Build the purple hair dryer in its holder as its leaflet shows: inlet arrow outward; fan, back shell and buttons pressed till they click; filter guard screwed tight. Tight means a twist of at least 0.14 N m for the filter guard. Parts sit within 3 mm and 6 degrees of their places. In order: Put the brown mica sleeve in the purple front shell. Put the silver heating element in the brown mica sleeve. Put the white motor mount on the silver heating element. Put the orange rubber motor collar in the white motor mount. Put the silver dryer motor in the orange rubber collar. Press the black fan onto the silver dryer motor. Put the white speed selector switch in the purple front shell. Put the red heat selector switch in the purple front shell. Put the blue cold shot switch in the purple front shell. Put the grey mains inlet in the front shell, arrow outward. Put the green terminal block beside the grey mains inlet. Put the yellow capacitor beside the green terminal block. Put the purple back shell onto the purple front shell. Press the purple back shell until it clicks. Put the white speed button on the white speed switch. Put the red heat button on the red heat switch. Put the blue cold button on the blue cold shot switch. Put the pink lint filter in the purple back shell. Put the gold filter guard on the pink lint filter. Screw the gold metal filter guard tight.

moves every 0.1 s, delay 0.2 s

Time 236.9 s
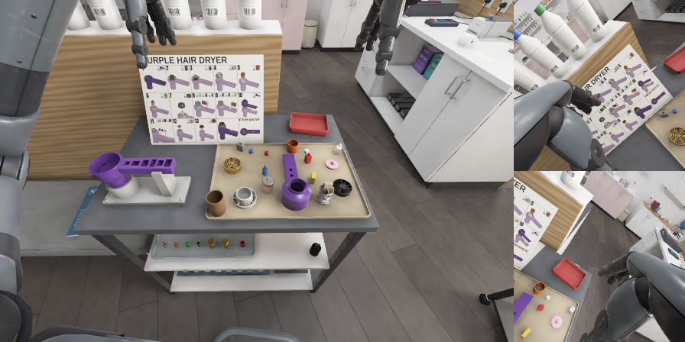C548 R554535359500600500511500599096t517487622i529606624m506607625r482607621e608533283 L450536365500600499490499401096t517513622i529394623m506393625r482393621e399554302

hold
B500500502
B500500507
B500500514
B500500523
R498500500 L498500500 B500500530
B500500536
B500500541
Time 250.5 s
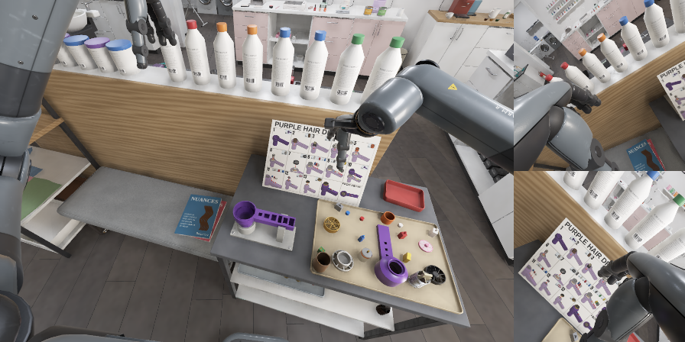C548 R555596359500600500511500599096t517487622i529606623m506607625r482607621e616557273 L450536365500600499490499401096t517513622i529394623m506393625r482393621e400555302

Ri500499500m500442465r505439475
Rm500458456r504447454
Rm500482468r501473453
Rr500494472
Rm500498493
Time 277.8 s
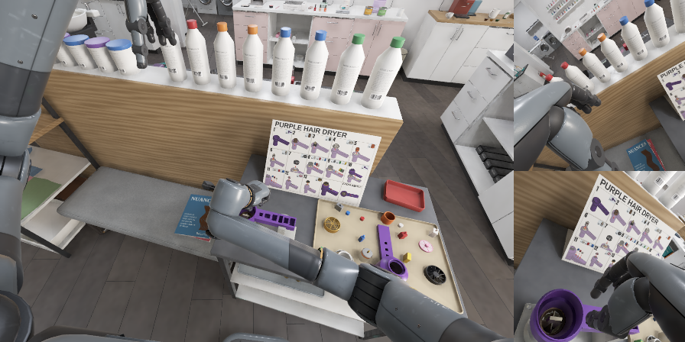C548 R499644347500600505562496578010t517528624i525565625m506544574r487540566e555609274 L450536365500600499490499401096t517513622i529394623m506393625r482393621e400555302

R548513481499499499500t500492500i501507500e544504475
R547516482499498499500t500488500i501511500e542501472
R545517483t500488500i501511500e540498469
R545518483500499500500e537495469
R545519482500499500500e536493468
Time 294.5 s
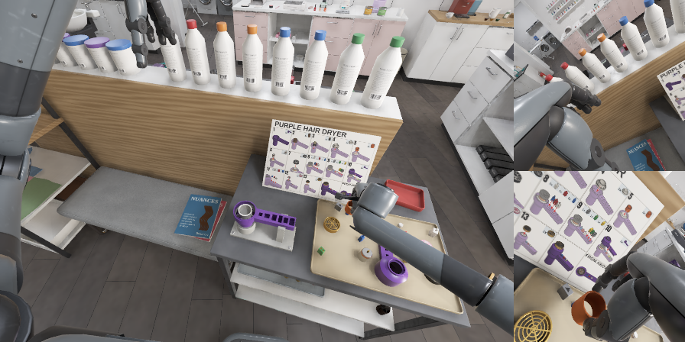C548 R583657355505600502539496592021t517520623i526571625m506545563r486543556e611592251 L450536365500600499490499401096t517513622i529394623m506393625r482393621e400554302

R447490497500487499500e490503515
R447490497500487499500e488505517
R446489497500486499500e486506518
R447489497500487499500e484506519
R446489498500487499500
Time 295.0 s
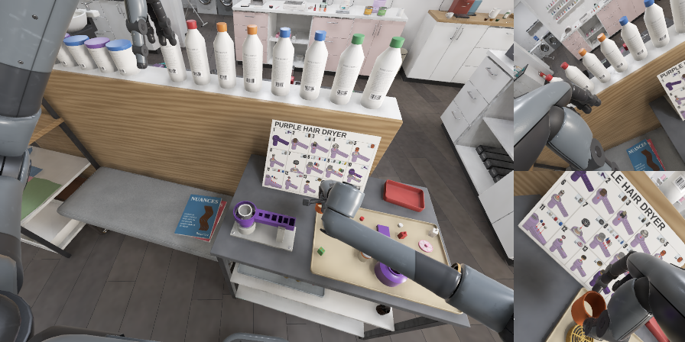C548 R554652354507600503515496599021t517520623i526571625m506545563r486543556e605595258 L450536365500600499490499401096t517513622i529394623m506393625r482393621e400555302

R446490498500486499500
R447490497500487499500
R447490497500487499500
R446490497500486499500e476500523
R447491497500486499500e475498524
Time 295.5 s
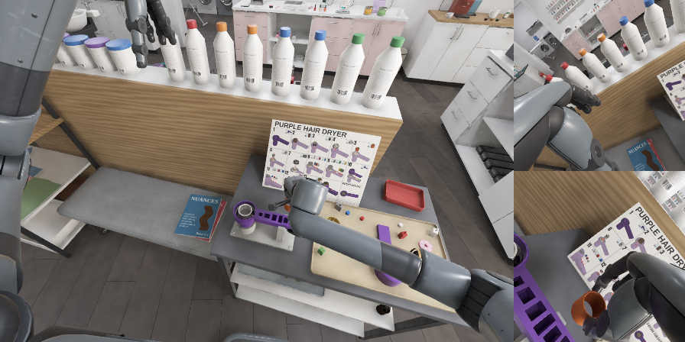C548 R526647352509599505490495599021t517520623i526571625m506545563r486543556e595599268 L450536365500600499490499401096t517513622i529394623m506393625r482393621e400554302

R448493497500487499500t500508499e472499521
R452498497501488499500e472500517
R459504498501490500500e475500513
R473511498500493500500
R485514499
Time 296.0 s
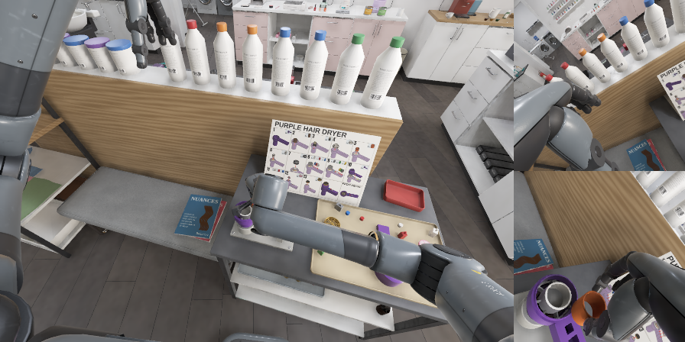C548 R497643351511599508466496594021t516520623i526571625m506545563r486543556e580599280 L450536365500600499490499401096t517513622i529394623m506393625r482393621e400555302

R495509500
hold
R501500499t503508499
hold
R500500500501500500500
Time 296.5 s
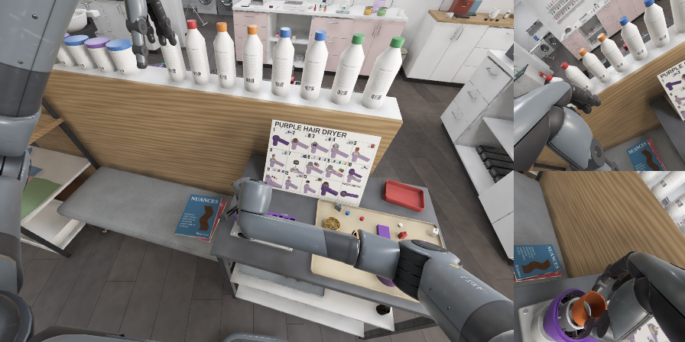C548 R489648351510599509460496592021t516520623i526571625m506545563r486543556e575600282 L450536365500600499490499401096t517513622i529394623m506393625r482393621e400555302

R500502500
R500504500502500500500
R500504500
R500503500
R499503499
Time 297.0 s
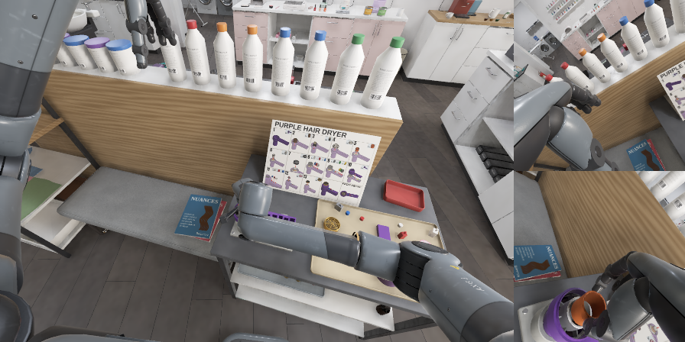C548 R489649351510599511460494592021t517520623i526571625m506545563r486543556e575600281 L450536365500600499490499401096t517513622i529394623m506393625r482393621e400555302

R498503499
R499504500498500503500
R502505502496500506500
R505508503495500507500
R505509502495500508500
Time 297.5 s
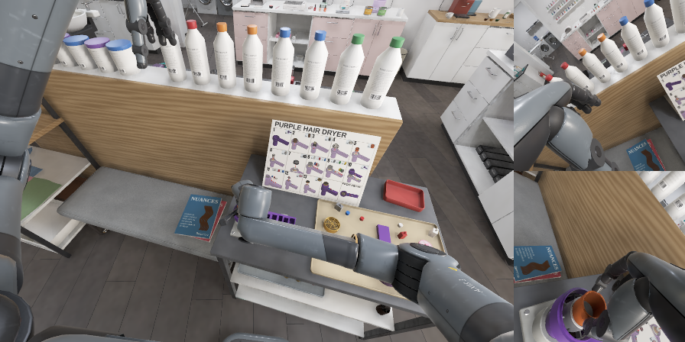C548 R489651351509599510460494592021t517520623i526571625m506545563r486543556e575601280 L450536365500600499490499401096t517513622i529394623m506393625r482393621e400555302

R503509501496500506500
R501508500t501506499i500494499
R500506500t500502500i500498500
R499504500t500499500i500501500
Rt500499500i500501500
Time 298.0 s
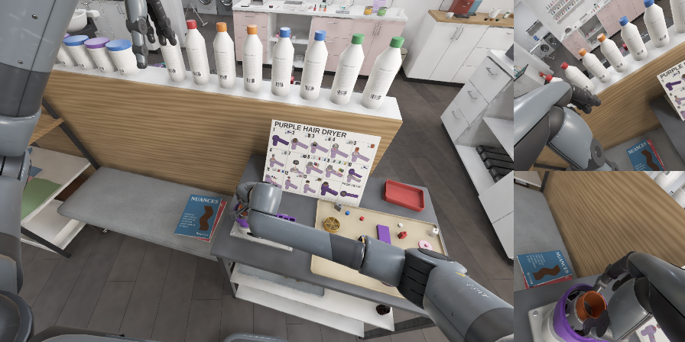C548 R490655351498600503461497592022t517520623i526571625m506545563r486543556e576602278 L450536365500600499490499401096t517513622i529394623m506393625r482393621e399555302

Rt500498500i500502500
R501500500t500498500i500502500
Rt500496500i500505500m500500502r500499502
Rt500497500m500500506r500499505
Rm500498507r500499505
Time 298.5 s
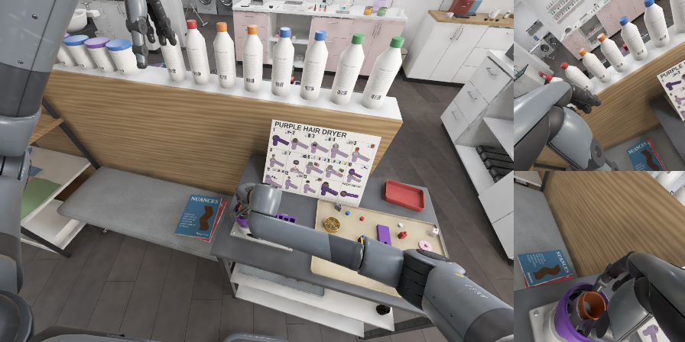C548 R490656351498600503461497592025t517517623i526574625m506545563r486543556e576602278 L450536365500600499490499401096t517513622i529394623m506393625r482393621e400555302

Rm500499507r500499505
R502493499m500500505r500499505
R506482498t500501500i500499500m500501504r500499504
R518480494500503500500r500499503
R535486489500507500500e529496487
